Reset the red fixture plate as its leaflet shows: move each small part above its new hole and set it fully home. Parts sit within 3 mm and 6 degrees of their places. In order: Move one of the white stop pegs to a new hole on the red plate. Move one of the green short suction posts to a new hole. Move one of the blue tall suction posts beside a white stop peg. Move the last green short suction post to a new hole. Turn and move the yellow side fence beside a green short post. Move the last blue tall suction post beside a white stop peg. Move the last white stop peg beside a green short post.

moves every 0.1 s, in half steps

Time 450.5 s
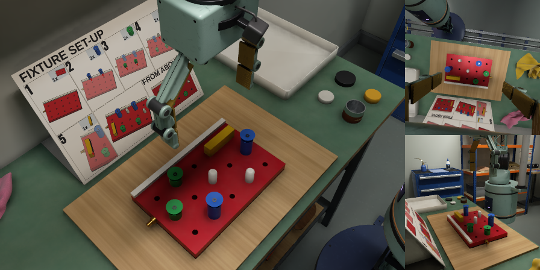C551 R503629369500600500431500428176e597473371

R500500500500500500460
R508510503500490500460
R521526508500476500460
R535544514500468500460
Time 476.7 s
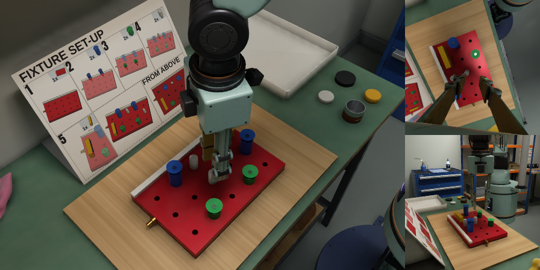C551 R506669371500600499532499405045e570485372

R506510608503464500500
R504520606503464500500
R506536599504464499500
R505552586504464499500
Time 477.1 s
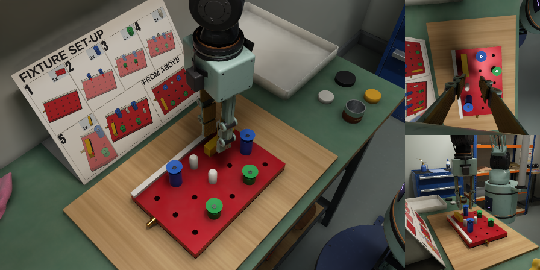C551 R507674394500600498558498419045e568487385

R503564564506464500500
R502566540504466502500
R502552517504478502500
R501536507
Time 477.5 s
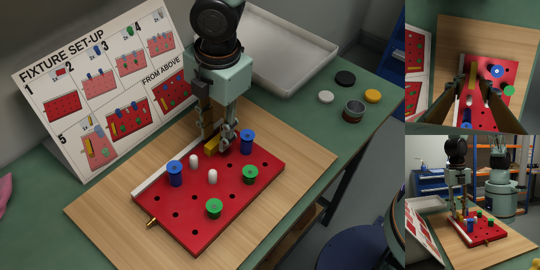C551 R507686401500600498573499432045e558494392

R501518501
hold
hold
hold
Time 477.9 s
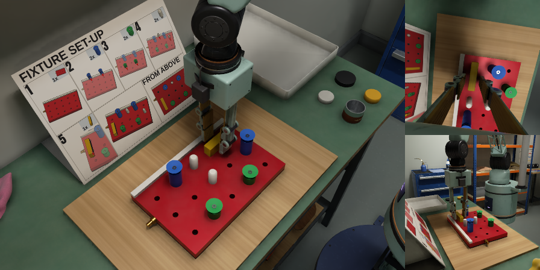C551 R507687401500600499573500431045e556496392

R500500500500500500460
R500500500500500500460
R500500500500500500460
R500500500500500500467
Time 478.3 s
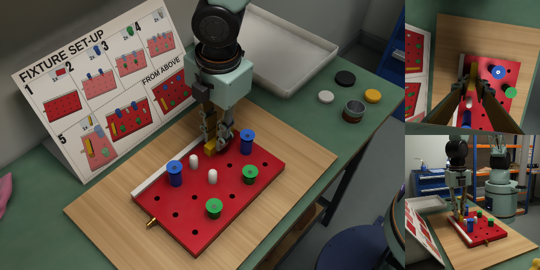C551 R507687401500600499573500431021e556496392

hold
hold
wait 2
R500482500
R500464500500502500500
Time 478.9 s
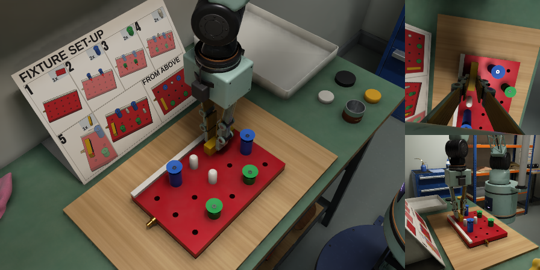C551 R507685401500600499573500431021e557495392

R500448500500516500500
R499444499501530499500
R496442490501538499500
R492442477500540500500
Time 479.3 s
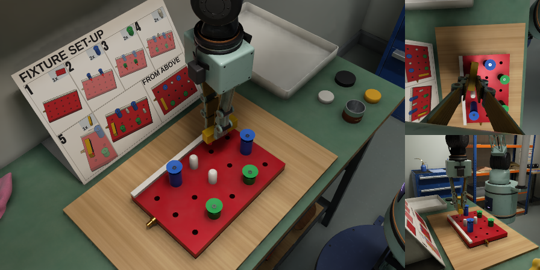C551 R507675401500600500559500419021e566488389

R485448464500538500500
R481456454499538499500
R477470447499538499500
R476484443499538499500
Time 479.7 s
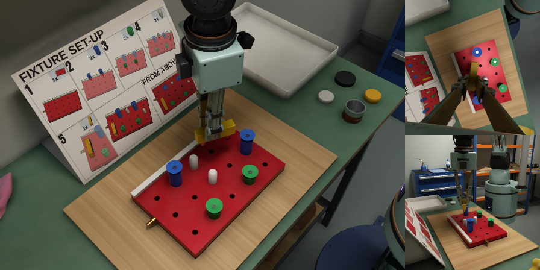C551 R503665390500600501530501405021e571485382

R475494438497538500500
R475498436497538500500
R476500437497540503500
R475500438497540503500
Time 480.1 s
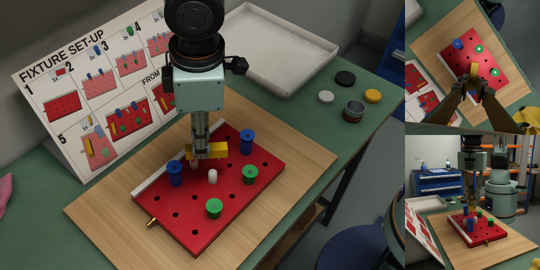C551 R498665377500600501502501400021e569486375

R475498438497538503500
R473500437497538500500
R476504437497538500500
R475508438497538500500
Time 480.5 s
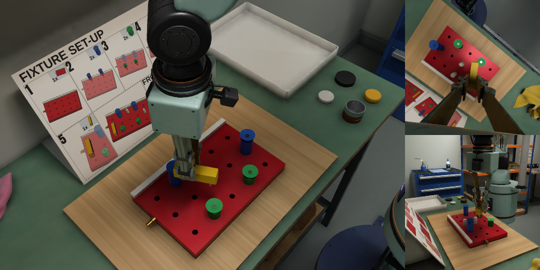C551 R492665364501600501474501404021e566488368

R476518443497538503500
R477530447497538503500
R483546456499538501500
R487554469499538501500
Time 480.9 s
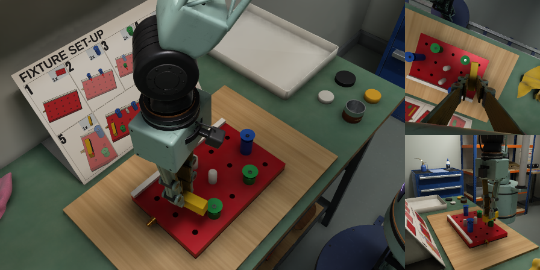C551 R488673354501600501448501415021e559492362

R493552481497538503500
R497542491497536503500
R501530499499522501500
R500520500
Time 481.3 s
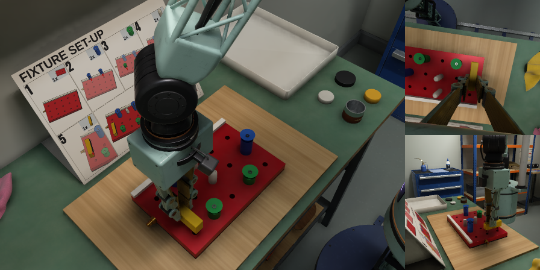C551 R488681352500600500431500427021e553497360

hold
R499500501
hold
R500500500
R500502500
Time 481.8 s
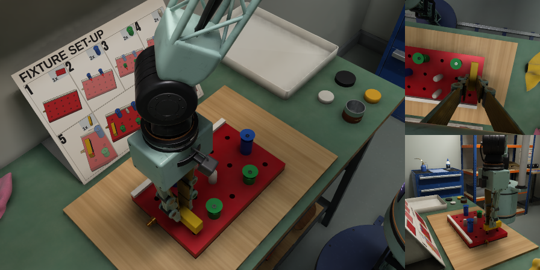C551 R487681352500600500432500427021e552498360

R500508500
R500516500
R500520500
R500522500
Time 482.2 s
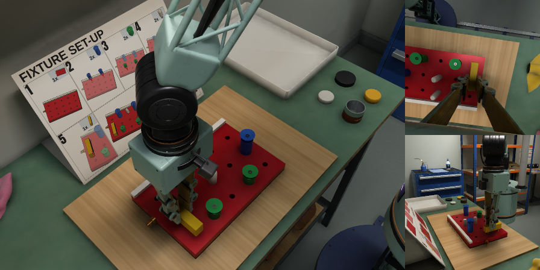C551 R487684352500600500432500427021e550500360

R500520500
R500518500
R500510500499502501500
hold
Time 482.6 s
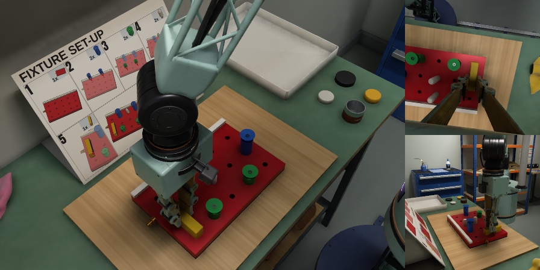C551 R488687352500600500432500427021e548501360

hold
R500506500501500499527
hold
hold
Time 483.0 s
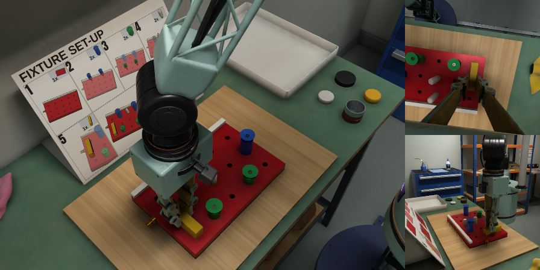C551 R488687352500600500431500427021e548502359

hold
hold
hold
hold
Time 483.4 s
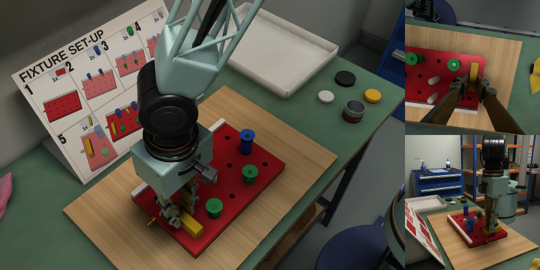C551 R488688352500600500431500427027e547502359

hold
hold
hold
hold
hold
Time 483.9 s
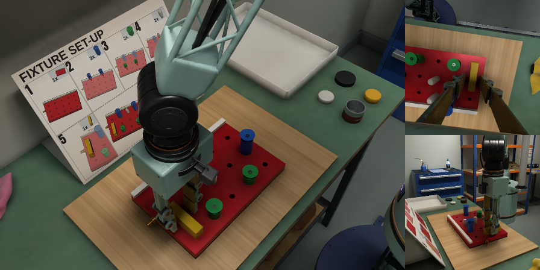C551 R488688352500600500431500427048e547502359

R503476503500498500500
R510452510500496500500
R522430526500494500500
R536428543500492500500
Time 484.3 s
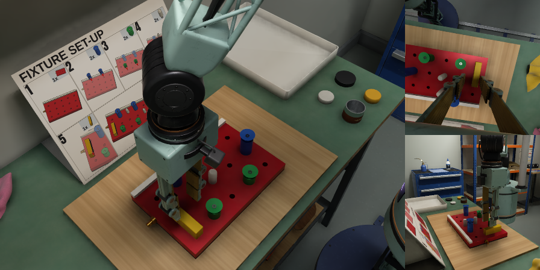C551 R490680354499600500433500425048e554496361

R548436559499490499500
R555446569499490499500
R560466575500490497500
R564478577503490497500
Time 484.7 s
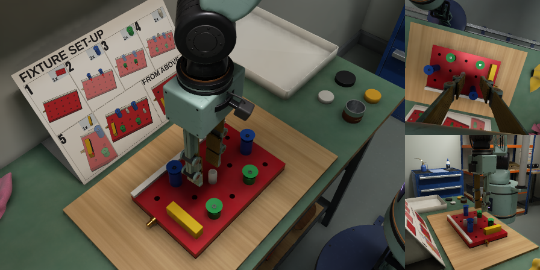C551 R500668368499600499439498421048e568486370

R566490581503490497500
R564498582503490497500
R567500582503490497500
R567504580503490497500
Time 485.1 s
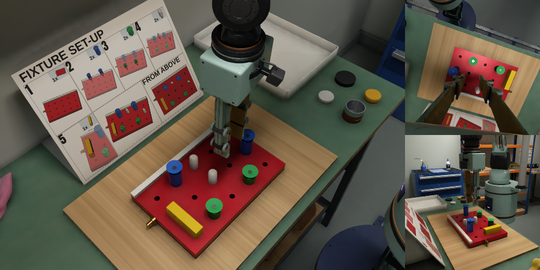C551 R516667387498600498446498416048e577481380

R566514578504490496500
R556528571504490496500
R537548545504492496500
R515562519503494497500
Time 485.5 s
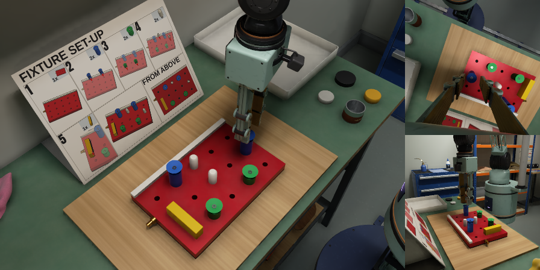C551 R526674398499600498452498413048e578482388

R503556503
R501538501
hold
R500504500
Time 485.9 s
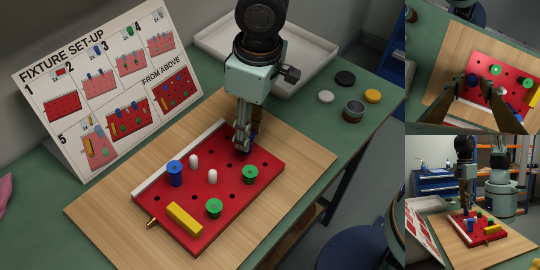C551 R526680399500600499452499412048e570487390

R500500500
hold
hold
hold
R500500500500500500460
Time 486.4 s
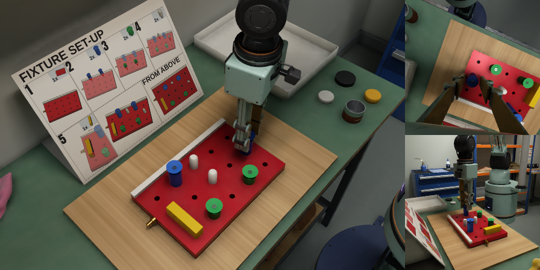C551 R526680399500600500452499412048e569487390

R500500500500500500460
R500500500500500500460
R500500500500500500460
R500500500500500500490
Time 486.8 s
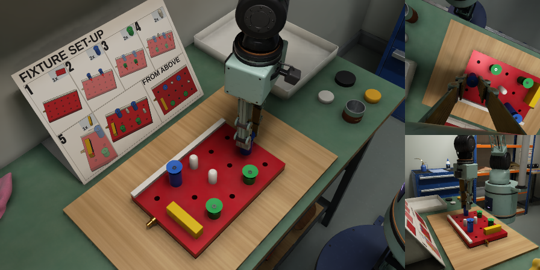C551 R526680399500600500452499412033e569487390

R500500500500500500490
R500500500500500500490
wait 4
R500484500
R497466500
R494446500
R486440500
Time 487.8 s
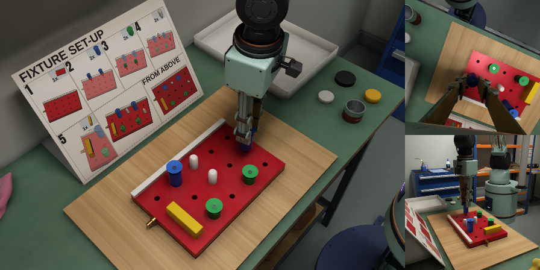C551 R525674399499600500452499412033e575483388

R460444499
R434462497
R418492498
R419516496
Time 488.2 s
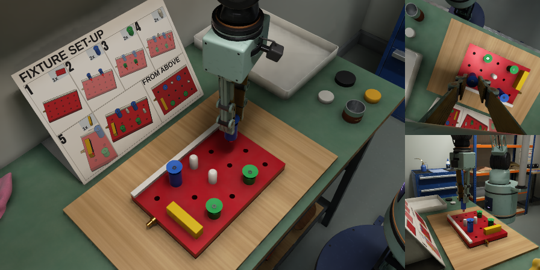C551 R514666398501600500452500412033e576482387

R438536498
R463542499
R483534500
R496522498
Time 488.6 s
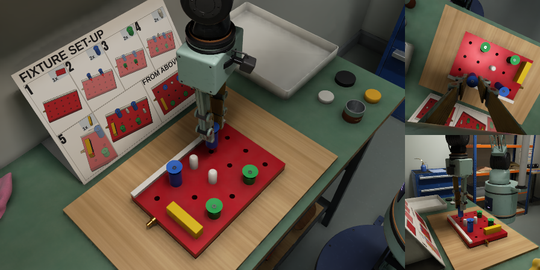C551 R504673398501600500452500412033e566489388

R501510499
hold
hold
hold
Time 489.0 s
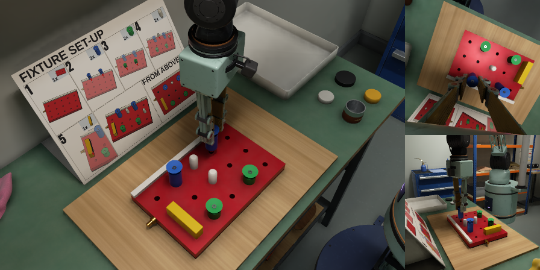C551 R505675398500600500452499412033e565489388

R499508501
R499516501
R499522501
R501522499
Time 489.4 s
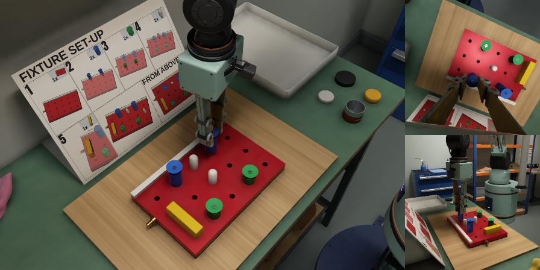C551 R504678398500600499452500412033e563491388

R500520500
R500518500
hold
hold
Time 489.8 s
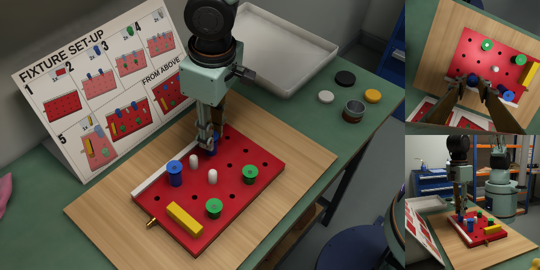C551 R504681398500600500452499412033e560492389

R500506500501500499511
hold
hold
hold
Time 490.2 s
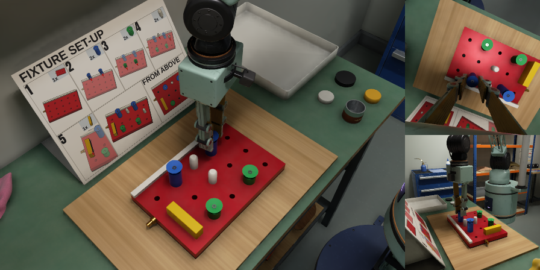C551 R504681398500600500452500412037e560493388

hold
hold
hold
hold
R500478500
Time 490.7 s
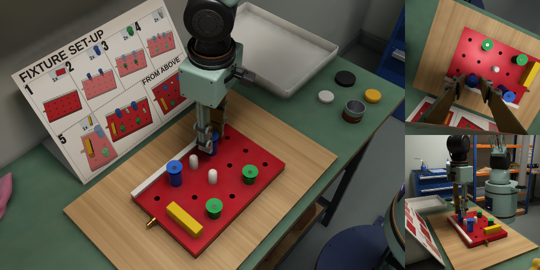C551 R504681398500600500452500412045e560493388

R500452500
R502426496
R500418489
R500436459
